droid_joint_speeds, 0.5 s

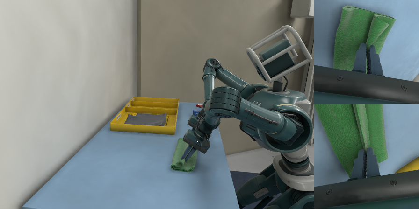R joints 124 25 -128 132 -111 61 21, 396 -99 34, 46 0 -89, 89 0 46, 4. L joints 120 32 -126 133 65 -64 16, 408 117 35, 48 -1 -88, 88 -2 48, 5. Torso joints 266. Base. Camera 383 1144 555, 15 -95 -26, -99 -16 2

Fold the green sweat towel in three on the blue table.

[0.02, 0.03, 0.02, -0.01, 0.08, -0.02, -0.06, 0.83, 0.02, -0.01, 0.02, -0.03, 0.11, 0.00, -0.06, 0.82, 0.000, 0.000, 0.000, 0.000]
